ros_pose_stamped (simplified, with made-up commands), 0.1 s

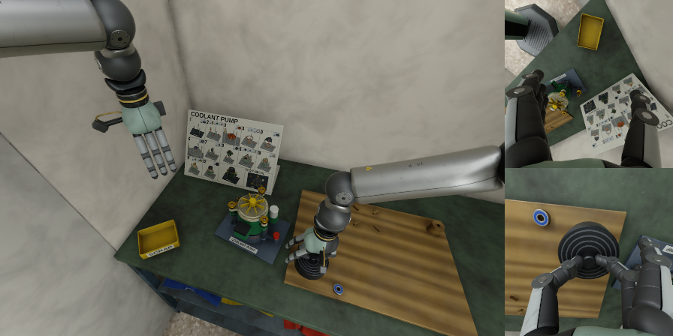R 427 -196 930, -1 1 -100, 15 99 1, 14, tips 0 -17 143, 23 79 145, 0 15 145, -23 79 145. L 587 245 1225, -1 0 -100, 87 49 0, 126, tips 0 76 145, 23 -74 147, 0 -74 147, -23 -74 147. Base. Head -1 45. Camera 138 -2 1616, 70 -1 -71, -2 -100 0
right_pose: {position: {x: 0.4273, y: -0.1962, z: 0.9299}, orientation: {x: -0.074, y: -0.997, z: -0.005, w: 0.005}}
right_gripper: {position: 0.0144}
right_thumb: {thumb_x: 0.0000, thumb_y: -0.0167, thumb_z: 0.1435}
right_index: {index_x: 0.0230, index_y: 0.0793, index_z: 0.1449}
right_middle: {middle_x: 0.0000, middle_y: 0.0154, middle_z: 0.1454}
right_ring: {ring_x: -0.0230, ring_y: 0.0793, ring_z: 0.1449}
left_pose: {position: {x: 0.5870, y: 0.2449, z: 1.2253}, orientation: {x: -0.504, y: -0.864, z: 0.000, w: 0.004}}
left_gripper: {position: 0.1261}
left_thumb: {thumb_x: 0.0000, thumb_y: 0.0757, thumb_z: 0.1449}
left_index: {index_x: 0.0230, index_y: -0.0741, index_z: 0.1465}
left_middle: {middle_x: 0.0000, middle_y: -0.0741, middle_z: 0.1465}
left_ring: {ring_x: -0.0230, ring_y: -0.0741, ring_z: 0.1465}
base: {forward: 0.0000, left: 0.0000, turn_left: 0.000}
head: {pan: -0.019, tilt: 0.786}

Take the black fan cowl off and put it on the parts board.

right_pose: {position: {x: 0.4276, y: -0.1959, z: 0.9136}, orientation: {x: -0.073, y: -0.997, z: -0.006, w: 0.003}}
right_gripper: {position: 0.0001}
right_thumb: {thumb_x: 0.0000, thumb_y: 0.0164, thumb_z: 0.1239}
right_index: {index_x: 0.0230, index_y: 0.0799, index_z: 0.1444}
right_middle: {middle_x: 0.0000, middle_y: -0.0313, middle_z: 0.1100}
right_ring: {ring_x: -0.0230, ring_y: 0.0799, ring_z: 0.1444}
left_pose: {position: {x: 0.5868, y: 0.2448, z: 1.2254}, orientation: {x: -0.504, y: -0.864, z: 0.001, w: 0.004}}
base: {forward: -0.0001, left: 0.0001, turn_left: 0.000}
